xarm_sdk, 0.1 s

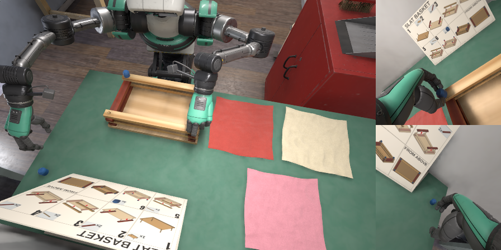R 783 -319 897, -2 -1 -100, 99 -15 -2, 45, tips 15 17 124, 24 77 126, 6 77 125, -10 40 66, -21 39 59. L 688 190 912, 1 0 -100, -100 9 -1, 20, tips 15 -29 124, 23 -63 126, 7 -64 125, -10 -43 56, -22 -41 51. Base. Camera 1012 198 1511, -48 -4 -88, -10 99 1
right.set_servo_cartesian([782.5, -319.3, 896.9, -179.1, 0.6, 81.6])
right.set_gripper_position(401)
right.move_thumb(14.9, 16.7, 124.1)
right.move_index(23.9, 76.6, 125.6)
right.move_middle(6.5, 77.5, 125.0)
right.move_ring(-9.6, 39.7, 66.0)
right.move_little(-21.0, 39.0, 59.4)
left.set_servo_cartesian([688.3, 190.1, 912.3, -179.6, 0.0, -95.2])
left.set_gripper_position(176)
left.move_thumb(15.3, -28.8, 124.1)
left.move_index(23.5, -63.5, 125.7)
left.move_middle(6.5, -63.8, 124.9)
left.move_ring(-10.0, -43.1, 56.3)
left.move_little(-21.8, -41.2, 51.1)
base.move(0.0, 0.0, 0.0)

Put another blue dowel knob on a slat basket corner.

right.set_servo_cartesian([782.6, -319.2, 896.9, -179.1, 0.6, 81.7])
right.move_thumb(15.0, 17.3, 124.1)
right.move_middle(6.5, 77.6, 125.0)
right.move_ring(-9.6, 39.8, 65.5)
right.move_little(-21.4, 39.7, 59.1)
left.set_servo_cartesian([688.8, 190.1, 909.7, -179.6, 0.1, -95.2])
left.set_gripper_position(44)
left.move_thumb(16.1, -35.9, 121.9)
left.move_index(22.7, -59.5, 124.0)
left.move_middle(6.4, -60.5, 123.8)
left.move_ring(-10.2, -43.4, 56.1)
left.move_little(-21.4, -41.2, 51.1)
base.move(0.0, -0.1, 0.0)
